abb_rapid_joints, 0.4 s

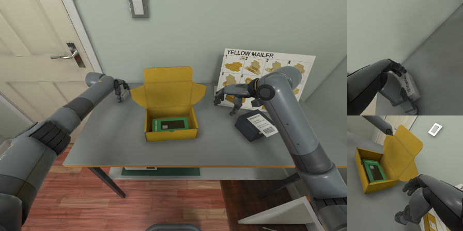R joints 18 41 -4 123 58 -84 -2, 554 -216 151, 7 7 -100, 77 63 10, 60, tips 17 9 124, 27 85 125, 6 85 125, -16 85 121. L joints 56 38 -44 47 60 -39 2, 806 310 25, 16 -2 -99, -97 20 -16, 91, tips 16 7 124, 28 -100 125, 6 -101 125, -13 -40 67. Torso joints 620. Base. Head 0 47. Camera 130 0 554, 68 0 -73, 0 -100 0
T_ROB_R: MoveAbsJ [18.3,41.3,-3.9,122.5,57.9,-84.0,-2.3], vmax, fine, tool0;
T_ROB_R: g_MoveTo 59.6;
T_ROB_R: Set_thumb [16.6,8.8,123.7];
T_ROB_R: Set_index [27.0,84.9,124.9];
T_ROB_R: Set_middle [5.6,85.0,124.9];
T_ROB_R: Set_ring [-16.0,84.9,120.7];
T_ROB_L: MoveAbsJ [55.6,37.9,-43.9,47.4,60.2,-38.7,1.9], vmax, fine, tool0;
T_ROB_L: g_MoveTo 90.8;
T_ROB_L: Set_thumb [16.2,6.8,123.7];
T_ROB_L: Set_index [28.4,-100.0,125.0];
T_ROB_L: Set_middle [5.6,-100.8,124.8];
T_ROB_L: Set_ring [-13.1,-40.4,67.2];
Set_torso [619.6];
Set_base [0.0,0.0,0.0];
Set_head [0.0,47.0];

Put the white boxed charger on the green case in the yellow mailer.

T_ROB_R: g_MoveTo 60.1;
T_ROB_R: Set_thumb [16.5,8.5,124.1];
T_ROB_R: Set_index [27.0,85.1,124.9];
T_ROB_R: Set_middle [5.6,85.2,124.9];
T_ROB_L: MoveAbsJ [55.8,37.7,-43.9,47.1,60.2,-38.6,1.7], vmax, fine, tool0;
T_ROB_L: g_MoveTo 85.3;
T_ROB_L: Set_thumb [17.2,1.9,123.7];
T_ROB_L: Set_index [28.0,-95.5,125.0];
T_ROB_L: Set_middle [5.6,-95.8,124.8];
T_ROB_L: Set_ring [-13.1,-40.4,67.3];
